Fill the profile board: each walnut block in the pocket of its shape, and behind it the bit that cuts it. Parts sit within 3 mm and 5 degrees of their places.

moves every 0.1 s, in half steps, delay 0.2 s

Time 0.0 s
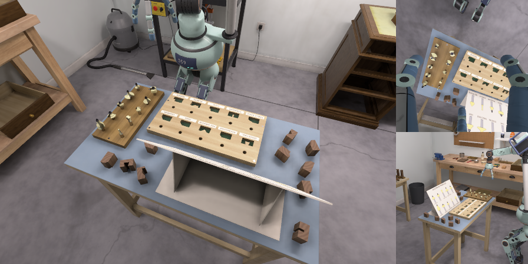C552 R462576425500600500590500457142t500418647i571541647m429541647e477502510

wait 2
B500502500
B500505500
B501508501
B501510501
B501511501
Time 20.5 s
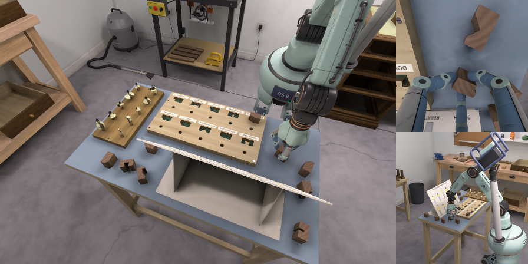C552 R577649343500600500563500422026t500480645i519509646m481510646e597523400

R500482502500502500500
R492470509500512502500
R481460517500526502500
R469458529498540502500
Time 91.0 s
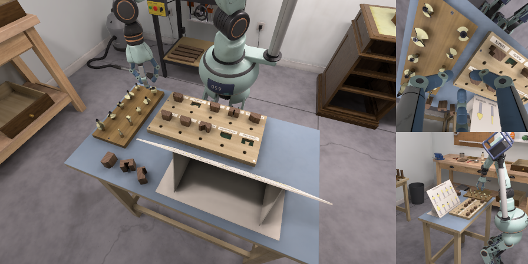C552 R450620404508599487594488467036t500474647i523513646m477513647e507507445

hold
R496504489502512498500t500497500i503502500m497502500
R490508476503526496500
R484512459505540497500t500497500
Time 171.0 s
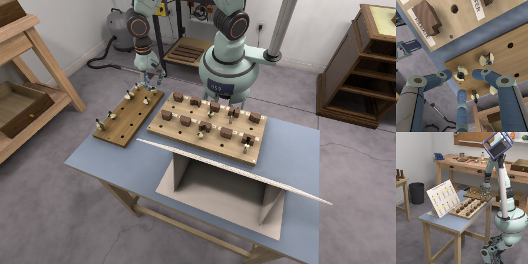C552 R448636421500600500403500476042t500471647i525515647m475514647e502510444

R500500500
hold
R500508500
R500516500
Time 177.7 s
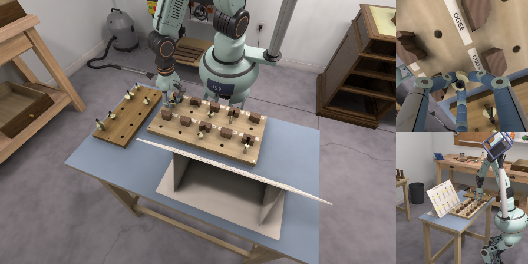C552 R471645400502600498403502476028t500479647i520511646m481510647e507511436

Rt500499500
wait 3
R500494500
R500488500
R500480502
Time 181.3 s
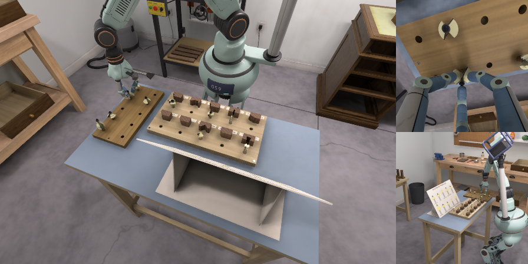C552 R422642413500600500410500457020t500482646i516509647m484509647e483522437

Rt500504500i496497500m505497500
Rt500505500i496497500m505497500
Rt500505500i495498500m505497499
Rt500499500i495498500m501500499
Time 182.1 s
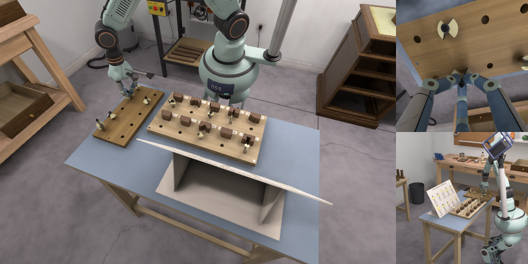C552 R422642413500600500410500457006t500488647i509505647m491506647e483522437

Ri492495495
Rm509493494
hold
hold
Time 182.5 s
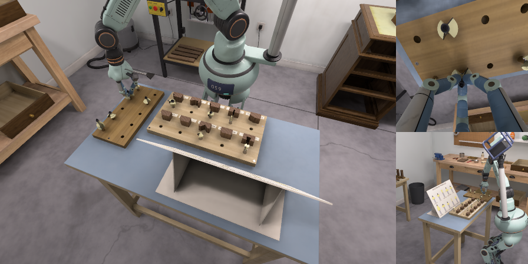C552 R422642413500600500410500457004t500490647i509505646m492505647e483522437

R500494500
R500490500
R500482500
R500476500
R500470500
R502466498t500509495i491494494m510491493
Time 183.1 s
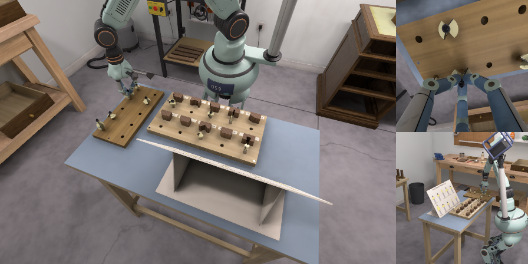C552 R422640413500600500410500457004t500490647i509505646m492505647e484521438

R517458495t500510494i489493493m511490492
R535452487t500512494i488492493m512490492
R558454479
R578456472
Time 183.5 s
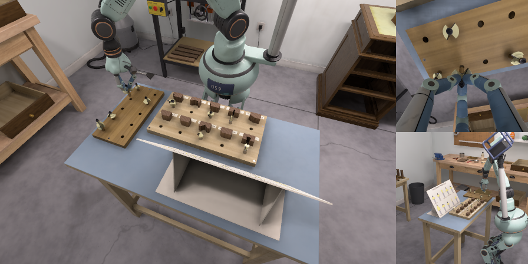C552 R424632412500600500410500457003t500490646i508505646m492505647e490516440

R599462466500498500500t500511494
R616468462
R622480459498500500500
R621494457
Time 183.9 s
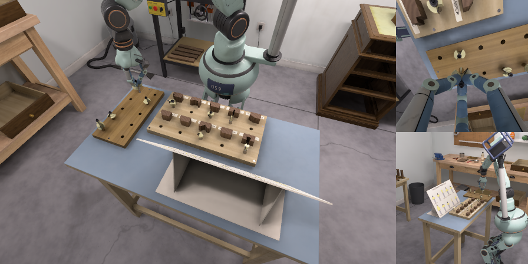C552 R443623406499600500410499456003t500490647i508504646m492505647e507508443

R623500457
R621500457498500498500
R620500459
R623500457498500500500
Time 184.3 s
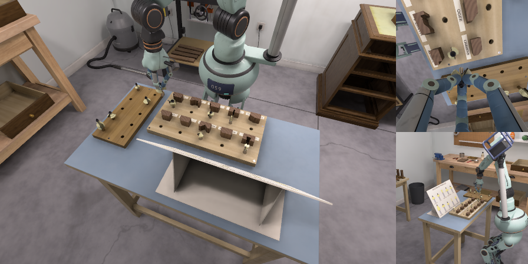C552 R469621398498600499410498456003t500490646i508504646m492505647e519504447

R623500457
R625502456496500497500i490492493m512489491
R625502456
R623500457
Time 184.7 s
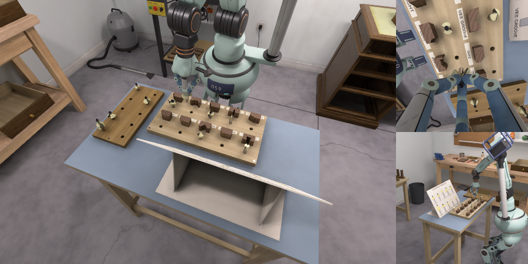C552 R496621389497600498410497456003t500490646i508504646m492505647e525502451

R625500458498500498500
R623502455
R621512457498500498500
R619524457496500497500
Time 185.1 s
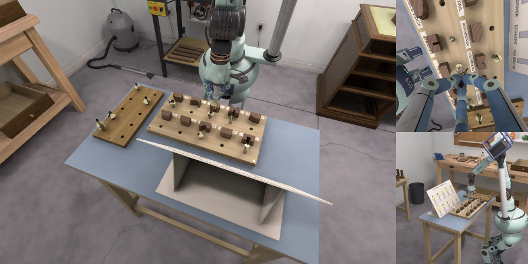C552 R522621381497600497410496456003t500489647i508504646m492504647e528503448

R605536463
R584542471
R560544480498500498500
R541540484
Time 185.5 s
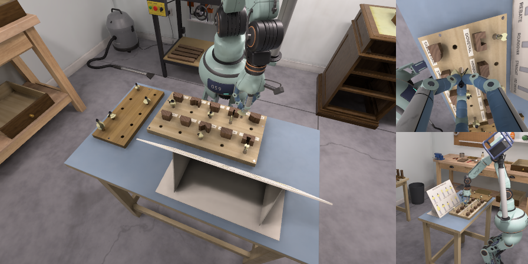C552 R546627373497600496410496456003t500489647i508504646m492504647e532506437

R520530491
R507520497
R500510500
hold
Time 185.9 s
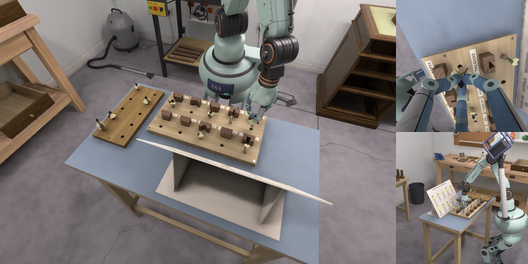C552 R553634370498600495410496456003t500489647i508504646m492504647e535509430

hold
hold
R500502500502500500500
R498506500506500499500
R498508500506500499500
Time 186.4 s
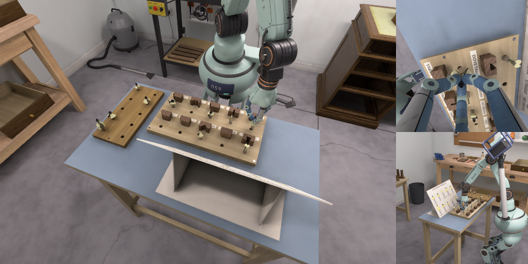C552 R553635370498600495410496456003t500489647i508504646m492504647e535510430

R498508500
R498508502
R500508502
R500510500
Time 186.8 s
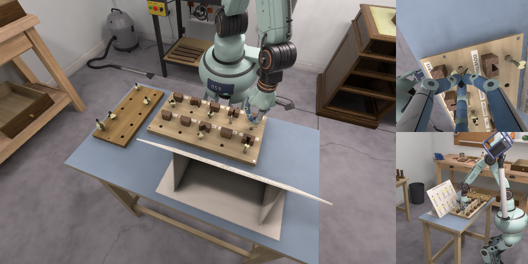C552 R553637371498600499410498456003t500489647i508504646m492504647e535511428

R500510498t499512493i491493493m511489492
R500510500
R500510500
R500510500
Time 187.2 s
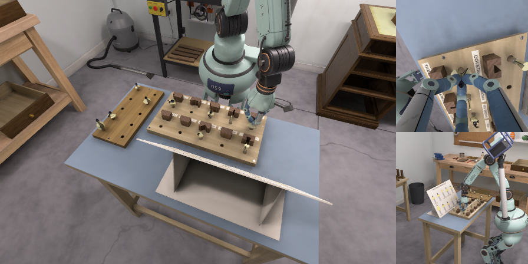C552 R553639371498600499410498456003t500489646i508504646m492504647e535512426

R500510500
R500508500
R500506500
hold
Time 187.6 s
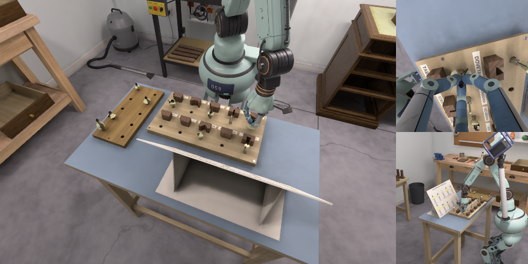C552 R553641371498600499410498456003t500489646i508504645m492504647e536512424

hold
hold
R500500500t500506497i496496497m506495496
Rt500499500i499500500m501500500
Rt500498500i502501500m498501500
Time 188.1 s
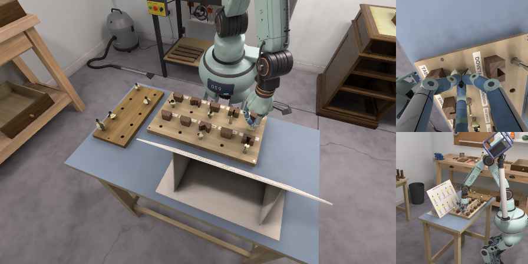C552 R553642371498600499410498456003t500489646i508504646m492504647e536513424

Rt500496500i503502500m496502500
Rt500492500i508505500m490505500
Rt500492500m491506500
Rt500495500m494504500
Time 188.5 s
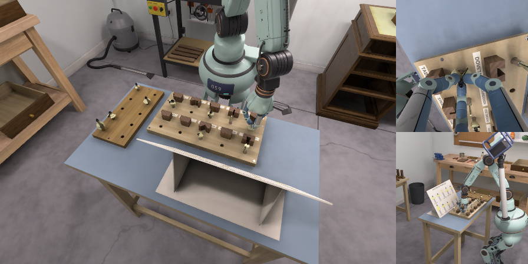C552 R553642371498600499410498456012t500485646i511506646m488506647e536513424

Rt500499500m498502500
hold
hold
R500494500
R500484500
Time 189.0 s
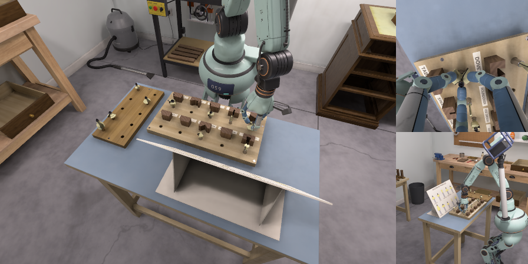C552 R553642371498600499410498456024t500480647i517510646m482510647e536513424

R500470500
R498460500t500494500i505503500m495503500
R484450499t500493500i506504500m494504500
R465444500
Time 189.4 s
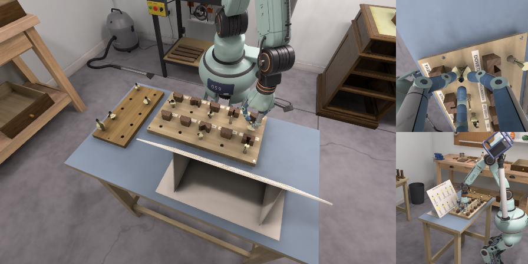C552 R553636371498600498410498456025t500479647i518510646m482510647e535510428

R441452500m497502500
R419462499502500500500
R401480500
R385494499
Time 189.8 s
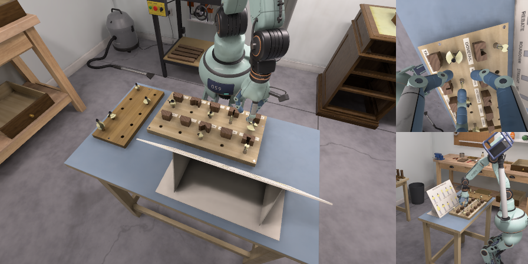C552 R541626370499600499410498456038t500473647i523513646m477514647e530507436

R374500500
R372500499
R374500500
R374502500
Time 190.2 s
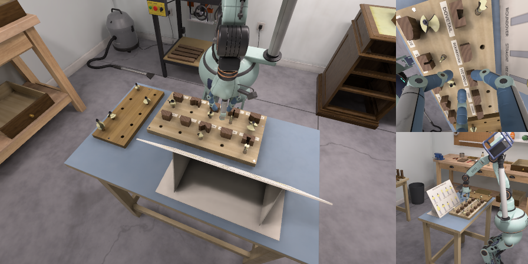C552 R515625370499600499410499456038t500473647i523513646m476514647e524507437

R372502499
R373502497502500500500
R375502498
R374502500
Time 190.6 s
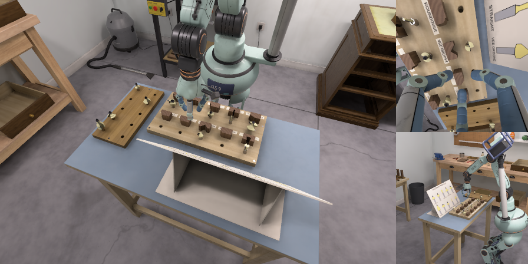C552 R488625369500600499410500456038t500473647i523513646m476514647e517510433

R374500500
R376500500
R377502498
R375502498
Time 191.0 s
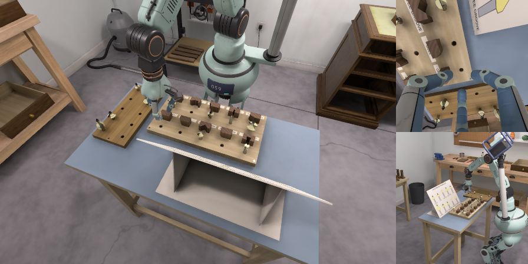C552 R461625368500600500410500456038t500473647i523513646m476514647e505516427

R374502500
R376500500
R377500498
R379504498
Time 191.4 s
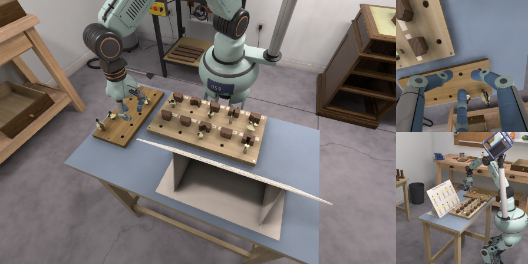C552 R434625368500600500410500456038t500473647i523513646m476514647e491526423

R395516499
R415526500
R443526499
R464520500
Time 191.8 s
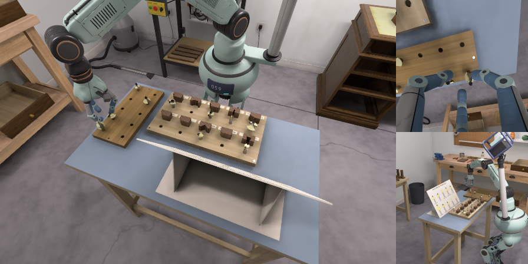C552 R411628367500600500410500456038t500473647i523513646m476514647e476541420

R482512499
R494504499500500500500
hold
R500500500
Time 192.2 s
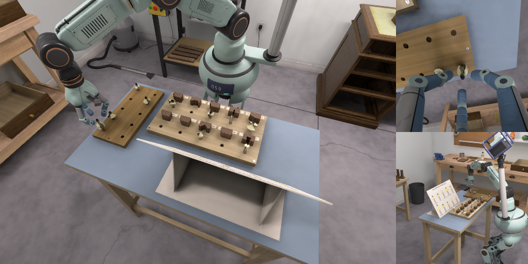C552 R406631367500600500410500456038t500473647i523513646m476514647e472546419

R500502500
R500508500
R500518500
R500526500
R500532500
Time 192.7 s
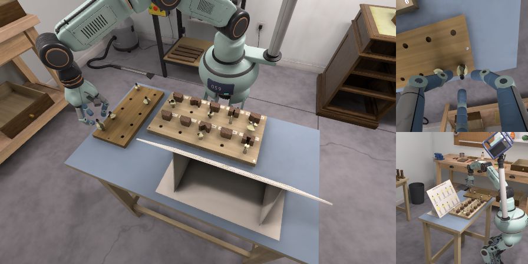C552 R406632367500600500410500456038t500473647i523513646m476514647e472547419

R500534500
R500532500
R500528500
R500522500t500505500i497498500m505497500
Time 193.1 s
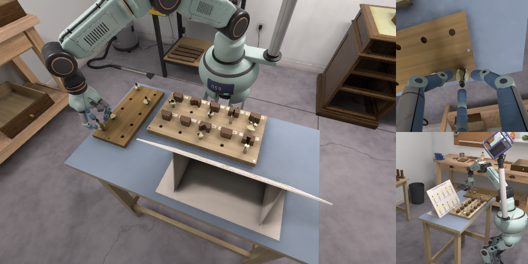C552 R406639367500600500410500456038t500473647i523513646m476514647e471549418

R500514500
R500506500t500505500i497498500
Rt500505500i496498500m505497500
Rt500505500m505497500
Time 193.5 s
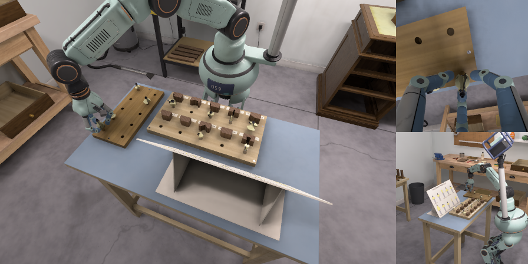C552 R406643367500600500410500456031t500477647i521512646m480512647e471551417

Rt500505500i496498500m505497500
Rt500505500i496498500m505497499
Rt500500499i496498500m501499499
Rt500502500i499499500m503498499
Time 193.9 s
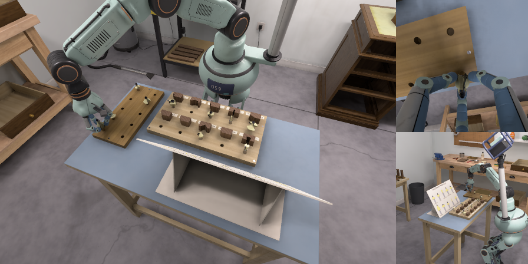C552 R406643367500600500410500456022t500482647i517510646m484509647e471551417

Rt500506497i495496497m507495496
Rt500510496i491494495m512492494
Rt500512494i488492493m514491492
hold
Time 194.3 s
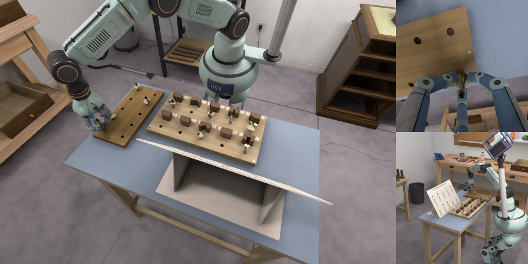C552 R406643367500600500410500456018t500483647i516509646m486509647e471551417

R500500500
hold
hold
R500494500
R500488500
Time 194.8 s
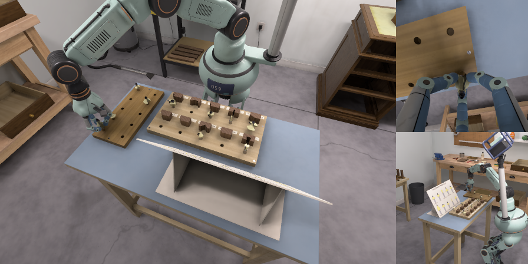C552 R406643367500600500410500456017t500484646i515509646m487508646e471551417

R500482500
R500478500
R500470500
R502466500
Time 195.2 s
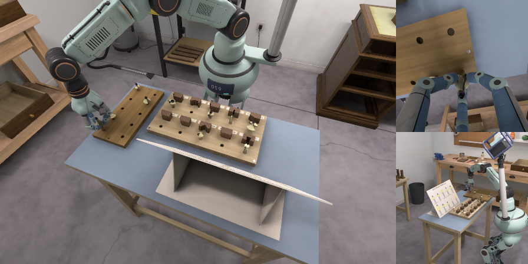C552 R406640367500600500410500456017t500484646i515509646m487508646e471549418

R515462505m512490493
R535458510
R556460515
R574468520
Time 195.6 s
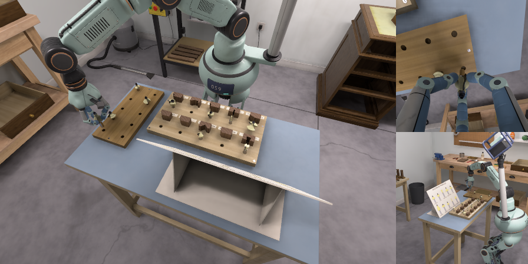C552 R409632368500600500410500456017t500484646i515509646m487508646e475543419

R595480524
R611492528
R618498532
R616498533
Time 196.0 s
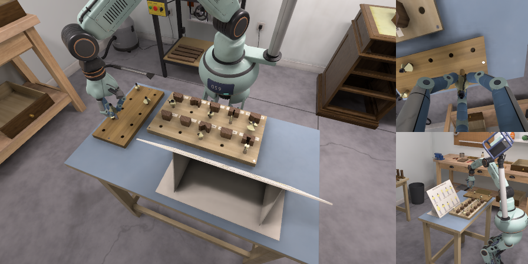C552 R429627373499600499410499456017t500484646i515509646m487508646e489526425

R618498534
R616498531
R618498532
R618500532
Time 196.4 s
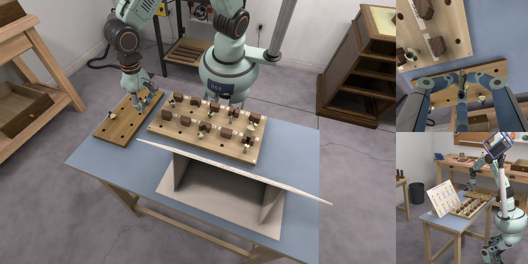C552 R454627381499600499410499456017t500484646i515509646m487508646e504514432

R614510531
R611522530
R597530526498500498500
R578534521m511490493
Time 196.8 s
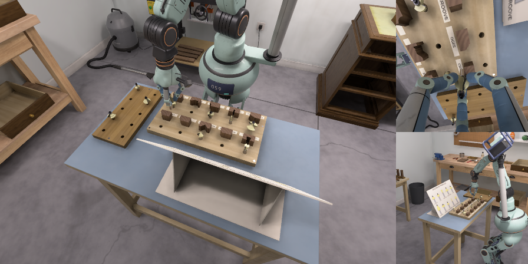C552 R480630389499600500410499456017t500484646i515509646m487508646e516507440

R554528515
R537520510
R519510505
R506502501
